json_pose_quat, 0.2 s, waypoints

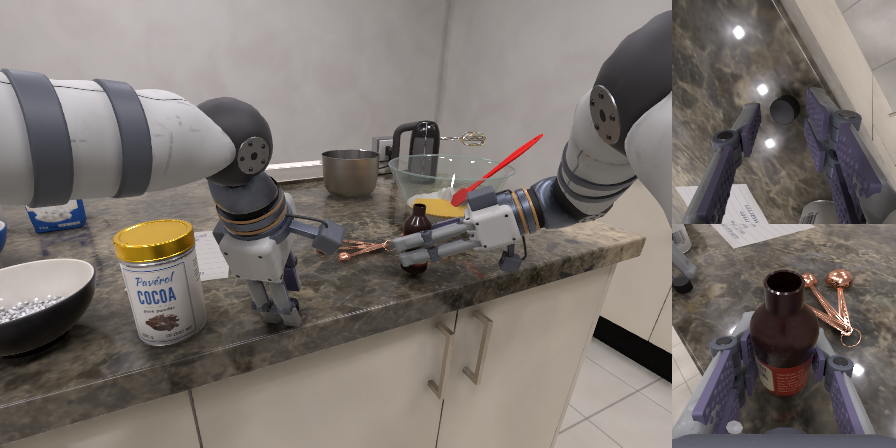R 548 -331 53, 59 69 -42, 76 -64 0, 38. L 517 -120 28, 34 -25 -91, -74 52 -42, 39. Camera 151 -36 274, 86 -36 -37, -39 -92 0
{"right": {"position": [0.548, -0.331, 0.053], "rotation": [0.226, -0.764, -0.356, -0.488], "gripper": 0.038}, "left": {"position": [0.517, -0.120, 0.028], "rotation": [0.098, -0.451, 0.866, -0.193], "gripper": 0.039}}

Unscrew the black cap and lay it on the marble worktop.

{"right": {"position": [0.548, -0.331, 0.051], "rotation": [0.225, -0.765, -0.357, -0.487], "gripper": 0.022}, "left": {"position": [0.516, -0.120, 0.026], "rotation": [0.098, -0.452, 0.866, -0.191], "gripper": 0.040}}
